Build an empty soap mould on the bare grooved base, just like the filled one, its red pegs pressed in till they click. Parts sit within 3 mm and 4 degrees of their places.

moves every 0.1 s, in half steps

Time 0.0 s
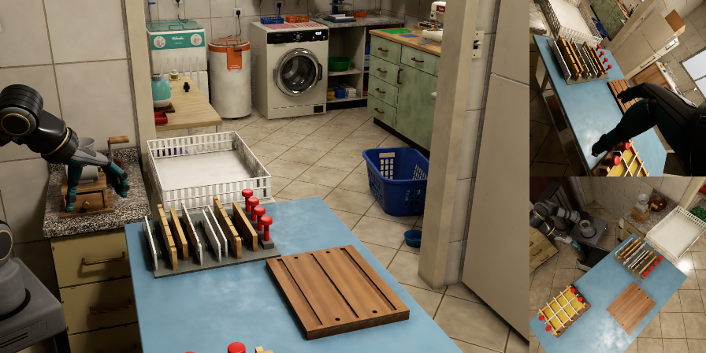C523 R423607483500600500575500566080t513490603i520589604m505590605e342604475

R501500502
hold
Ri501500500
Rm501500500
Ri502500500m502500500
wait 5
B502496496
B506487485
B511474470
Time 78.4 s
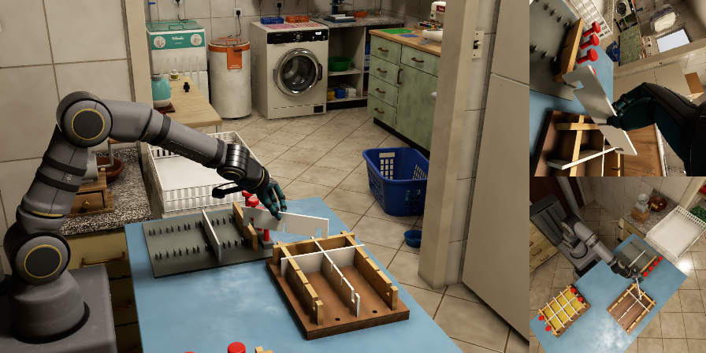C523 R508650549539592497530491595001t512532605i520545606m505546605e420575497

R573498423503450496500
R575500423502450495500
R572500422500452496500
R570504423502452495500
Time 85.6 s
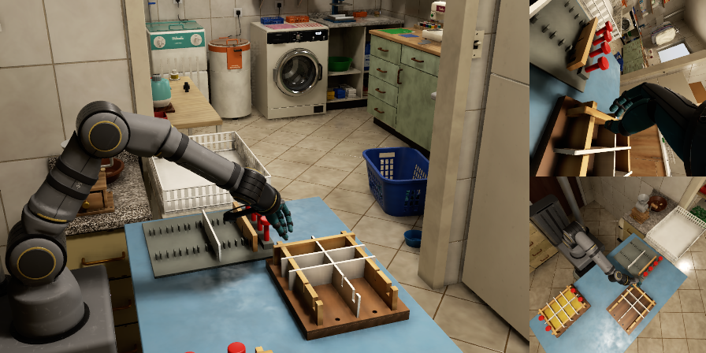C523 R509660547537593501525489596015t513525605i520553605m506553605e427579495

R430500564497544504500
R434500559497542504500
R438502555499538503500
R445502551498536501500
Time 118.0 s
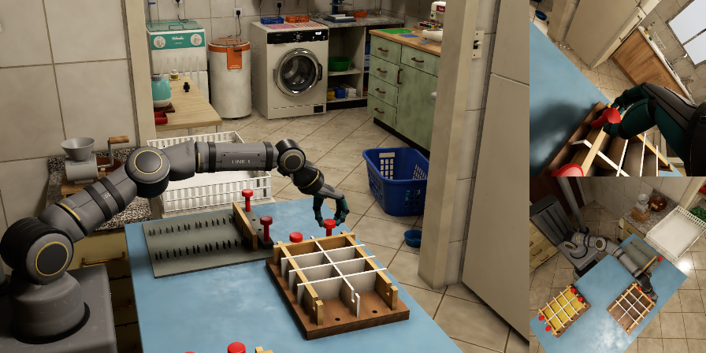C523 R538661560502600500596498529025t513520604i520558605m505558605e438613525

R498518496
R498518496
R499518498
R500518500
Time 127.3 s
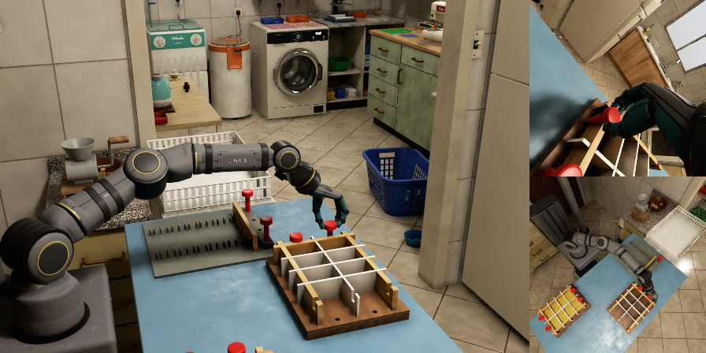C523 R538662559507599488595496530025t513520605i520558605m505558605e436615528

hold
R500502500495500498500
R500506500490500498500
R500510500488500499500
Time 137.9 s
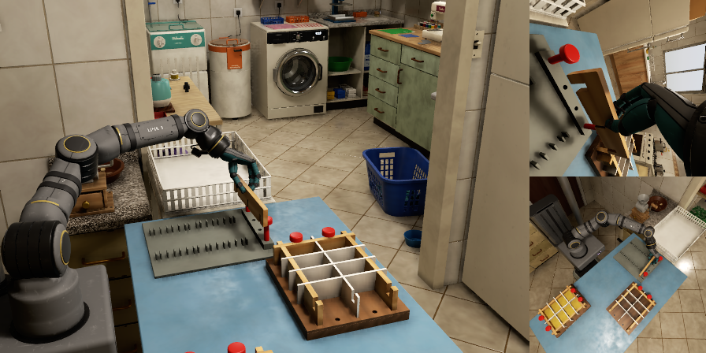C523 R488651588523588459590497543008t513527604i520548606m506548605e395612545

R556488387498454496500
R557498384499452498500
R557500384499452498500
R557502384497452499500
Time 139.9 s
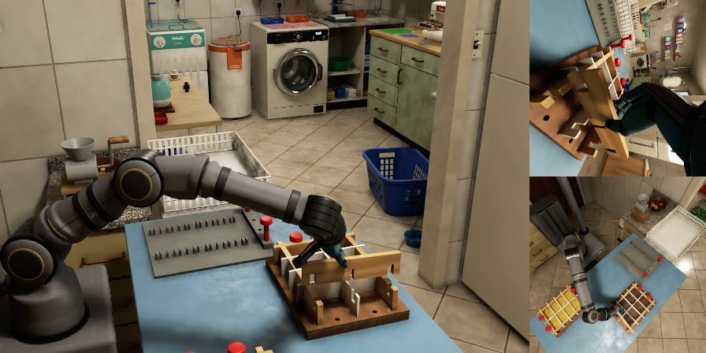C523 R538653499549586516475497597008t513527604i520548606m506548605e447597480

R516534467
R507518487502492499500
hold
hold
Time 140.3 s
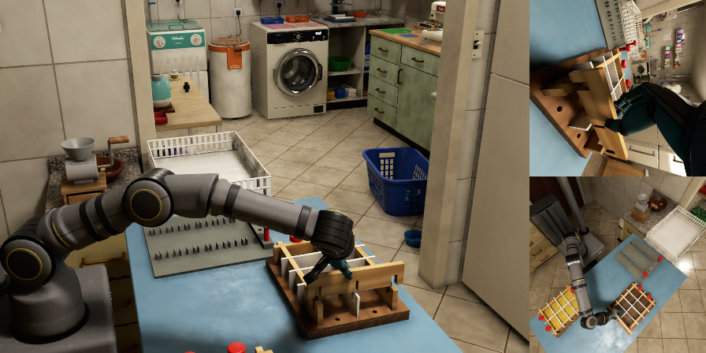C523 R539656497549585519469496595008t514527604i520548606m506548605e451605477

hold
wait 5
R498502505499498498500
R497506508500494496500
R497512508
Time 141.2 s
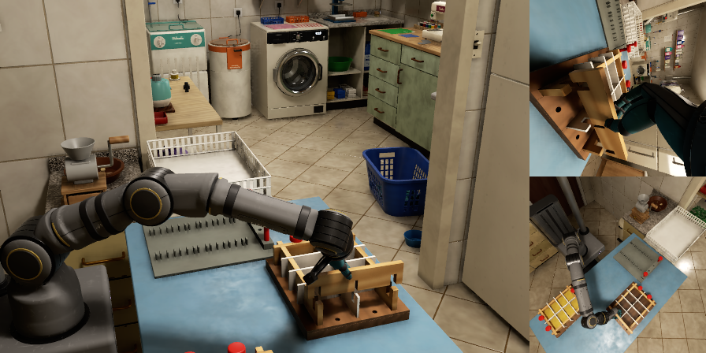C523 R539657498549585520468497595008t514527604i520548606m506548605e451604477

R499518503
R500524500
R499526498e505508506
R499526498
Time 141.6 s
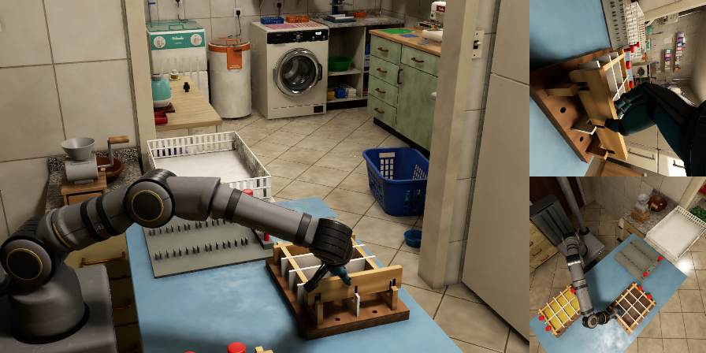C523 R539661498550584520467497594008t514527604i520548606m506548605e451605477

R500522500
R500514500
hold
hold
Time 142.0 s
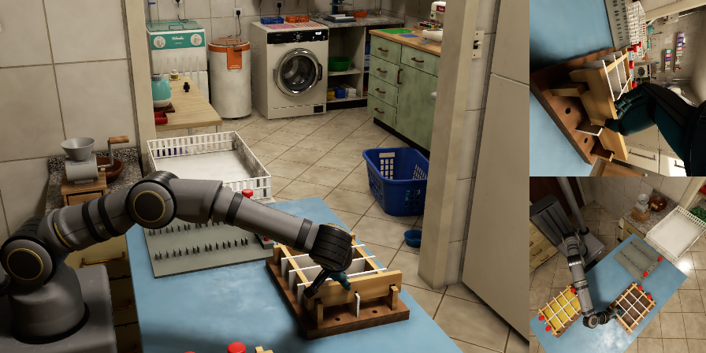C523 R539664498550584520467497594008t514527604i520548606m506548605e452606478

Rt500507498
hold
hold
R499500498
R499500498502498499500
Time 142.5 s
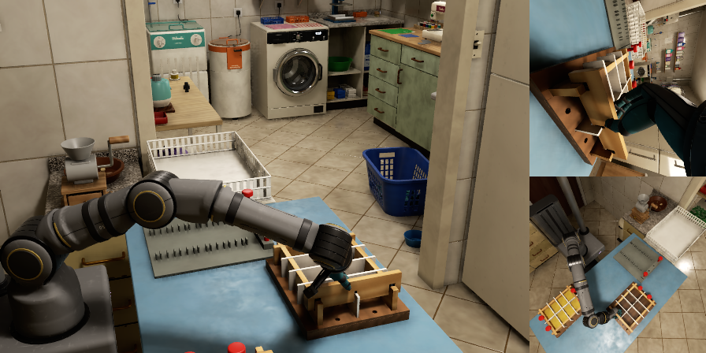C523 R539664498550584520467497594008t513527604i520548606m506548605e452606478

R501504497
R501506497
R500512500
R500516500
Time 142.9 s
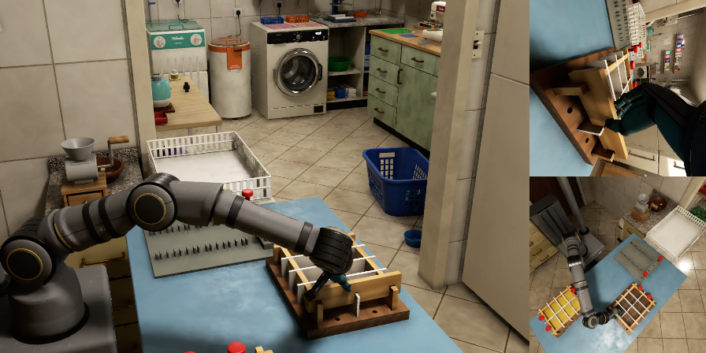C523 R539664498550584521466496594008t513527604i520548606m506548605e452607477

R498522501
R499526498
R499526498
R500522500
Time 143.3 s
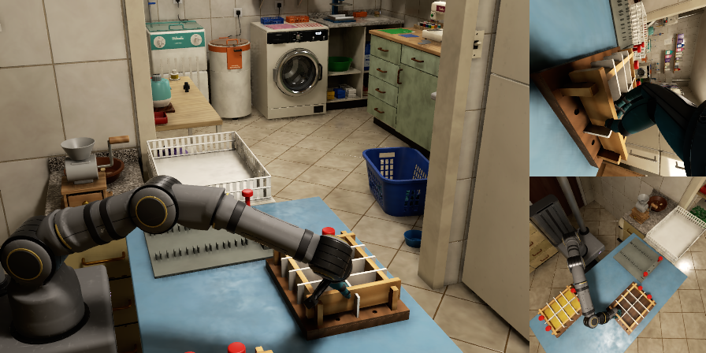C523 R539668498550584521466496594008t513527604i520548606m506548605e453608477

R500514500
hold
hold
R500504500
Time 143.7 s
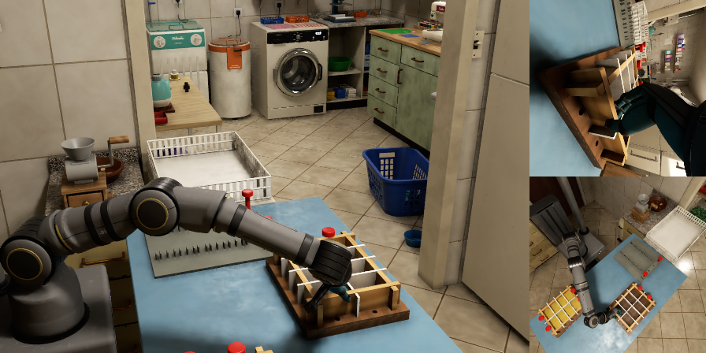C523 R539671498550584521466496594008t513527604i520548606m506548605e453609477

R500506500
hold
R500506500502500499500
hold
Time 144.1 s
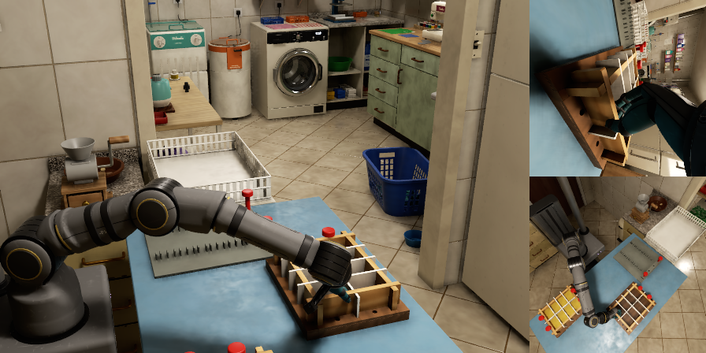C523 R539671498550584521466496594008t513527604i520548606m506548605e453609477

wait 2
Rt501503499i500498499m500499499
Rt500501500i500499500m500499500
R501502502t500499500i500501500m500501500
Rt500499500i500502500m500502500
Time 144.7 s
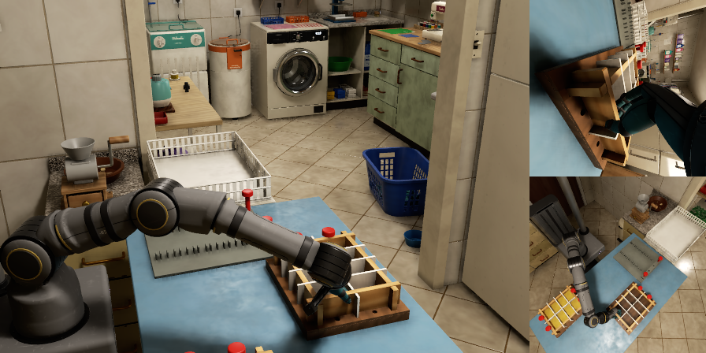C523 R539672498550584522466496594010t512526604i520548606m506548605e453609477

Rt500498500i500503500m500503500
Rt500497500i500503500m500503500
Rt500491500i500511500m500510500
Rt500487500i500515499m500515500
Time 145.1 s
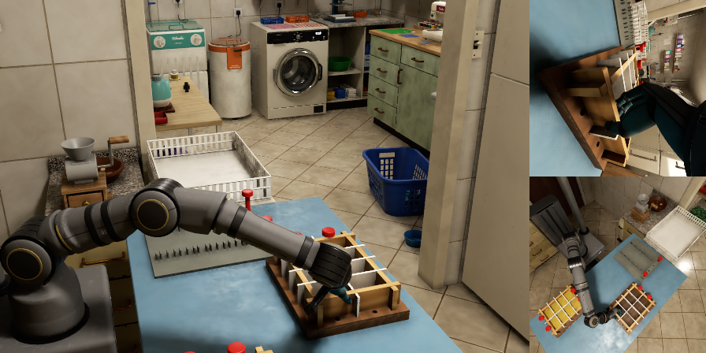C523 R539672498550584522466496594018t512522604i520553606m506553605e453609477

Rt501487500i500516499m500516500
Rt501492500m500510500
Rt500497500i500505500
hold
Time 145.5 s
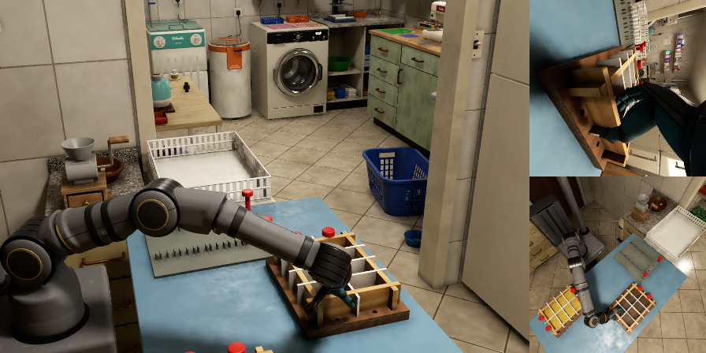C523 R539672498550584522466496594045t513511604i520568605m506568605e453609477

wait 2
R500480500
R500446500
R493424513501506502500
R482426539501518506500
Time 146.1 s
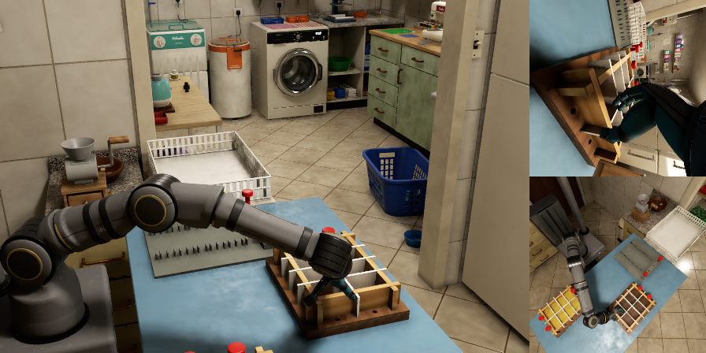C523 R539665498550584522467496594045t512511604i520568605m506568605e452606477

R470448563504530512500
R465472575506538515500
R463488576508540516500
R464496573508542516500
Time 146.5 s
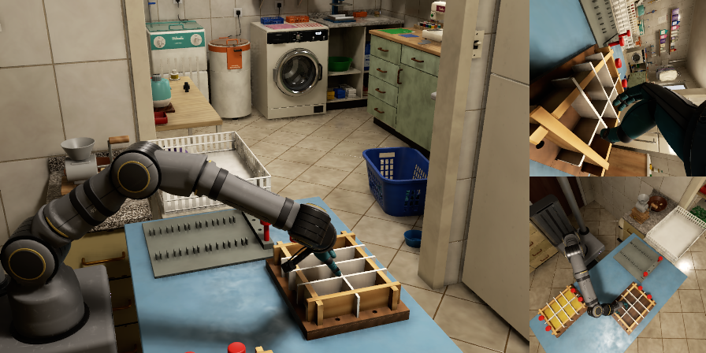C523 R533658509548587514487491599045t512511604i520568605m506568605e444593484

R465498575507542517500
R465498575506542515500e454456542
R465498575506542515500e456462541
R465498575507542514500e457468538
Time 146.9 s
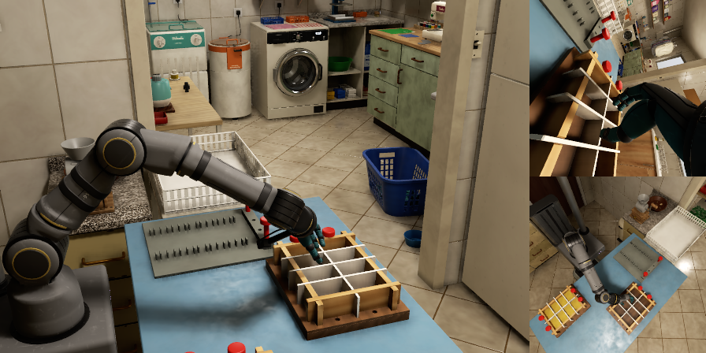C523 R527658522542591506513487598045t512511604i520568605m506568605e436585490

R465498575508542516500
R466498574508542516500
R466498574507542517500
R466498574507542517500
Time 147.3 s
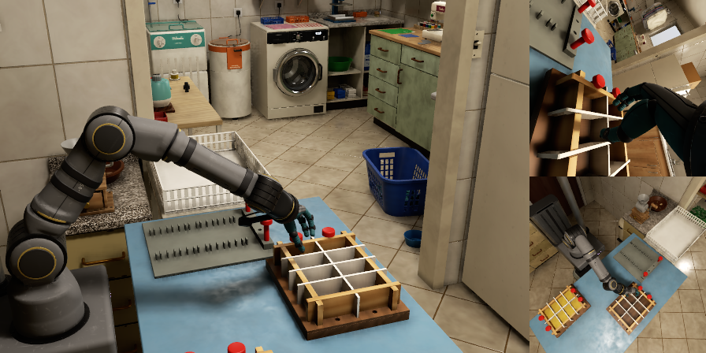C523 R520658534534594501538486591045t512511604i520568605m506568605e429581496

R466498574506542515500
R466498574507542514500
R466500574507542514500
R466500574508542516500
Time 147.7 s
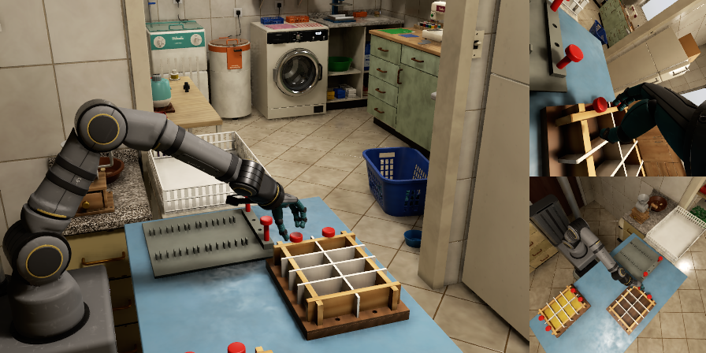C523 R514658547525597497561487578045t512511604i520568605m506568605e423579503

R466500574507542517500
R466498574507542517500
R466498574508544516500
R466498574507544514500
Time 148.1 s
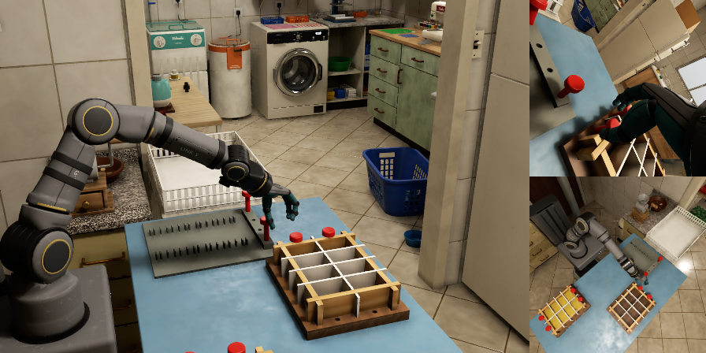C523 R508659560514599496579492561045t512511604i520568605m506568605e416582517

R466498574507544514500
R467498571507542514500e451554582
R470502563506538512500
R477512551506532511500
